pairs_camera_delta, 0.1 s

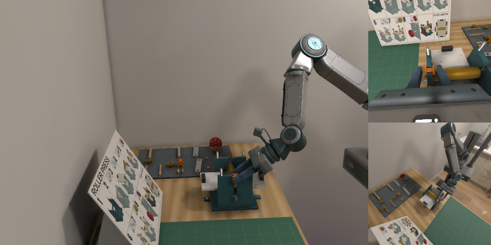R 172 178 1277, -80 56 20, -1 -35 94, 36. Base. Camera 753, -4 -93 -35

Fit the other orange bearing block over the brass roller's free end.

position x=+0 y=-4 z=-1
